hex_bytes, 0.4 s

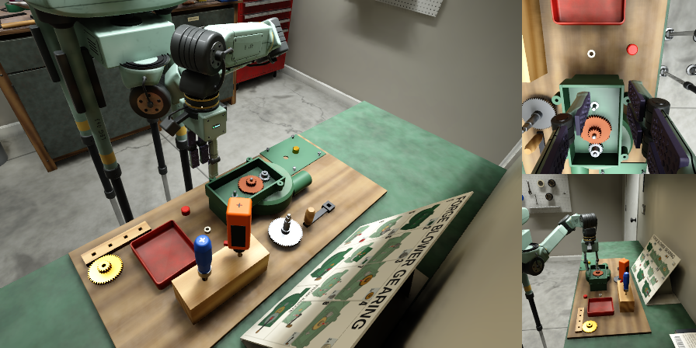R -88 432 492, 0 100 -1, -68 1 74, 40. Camera 623, 5 68 73, 100 -8 0

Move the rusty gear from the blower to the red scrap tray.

4F77BF846800800800AA2
